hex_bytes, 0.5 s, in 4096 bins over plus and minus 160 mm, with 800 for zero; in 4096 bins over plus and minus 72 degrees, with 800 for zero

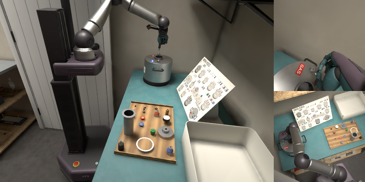R 192 354 1263, 1 100 5, 21 -5 98, 0, tips 18 35 106, 19 55 108, 7 45 64, -10 42 58, -22 41 52. Base. Camera 1394, 2 51 86, 100 -4 0

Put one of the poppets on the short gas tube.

7F589789A8038027CAFF9800800800800800800800800800800800800800800800800800800
